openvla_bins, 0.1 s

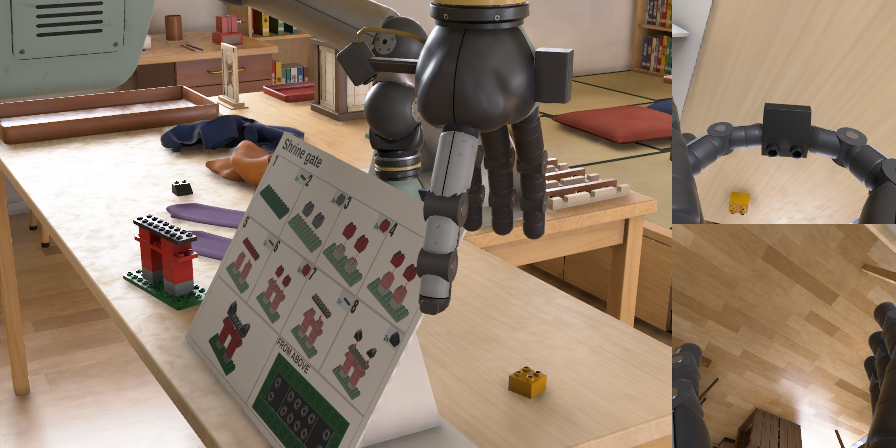R 90 15 641, 2 95 32, 42 -30 86, 126, tips 0 -75 145, 23 74 147, 0 74 147, -23 74 147. L 93 78 1294, 8 96 27, 62 -26 74, 26, tips 0 23 128, 23 -87 141, 0 -20 130, -23 -78 145. Base. Camera 1336, -1 -95 -32

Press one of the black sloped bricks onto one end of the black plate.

128 128 128 128 128 128 255 128 128 128 128 128 128 128 128 128 128 128 128 114 119 139 128 130 128 21 128 128 128 128 128 128 128 128 128 128 128 128 128 128 128
